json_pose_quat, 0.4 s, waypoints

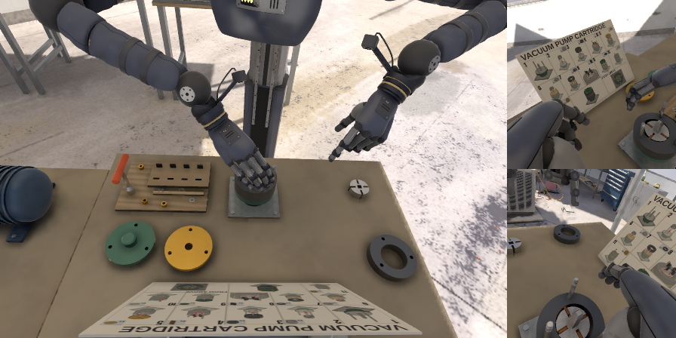R 410 60 986, -22 22 -95, 62 78 4, 96, tips 15 -29 113, 21 123 113, 4 123 114, -13 124 110, -29 120 90. L 367 246 1076, -3 -45 -89, -100 9 -1, 62, tips 15 5 124, 15 -99 125, 7 -44 74, -10 -40 66, -21 -39 59. Base. Camera 864 145 1490, -65 -11 -75, -23 97 6
{"right": {"position": [0.410, 0.060, 0.986], "rotation": [0.144, -0.323, -0.933, -0.070], "gripper": 0.096, "thumb": [0.015, -0.029, 0.113], "index": [0.021, 0.123, 0.113], "middle": [0.004, 0.123, 0.114], "ring": [-0.013, 0.124, 0.110], "little": [-0.029, 0.120, 0.090]}, "left": {"position": [0.367, 0.246, 1.076], "rotation": [0.168, 0.655, -0.720, 0.158], "gripper": 0.062, "thumb": [0.015, 0.005, 0.124], "index": [0.015, -0.099, 0.125], "middle": [0.007, -0.044, 0.074], "ring": [-0.010, -0.040, 0.066], "little": [-0.021, -0.039, 0.059]}, "base": [0.000, 0.000, 0.000]}

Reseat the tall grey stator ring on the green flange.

{"right": {"position": [0.407, 0.054, 0.972], "rotation": [0.233, -0.440, -0.856, -0.137], "thumb": [0.015, -0.030, 0.113], "ring": [-0.013, 0.125, 0.109], "little": [-0.029, 0.120, 0.089]}, "left": {"position": [0.358, 0.208, 1.046], "rotation": [0.221, 0.684, -0.656, 0.232]}}
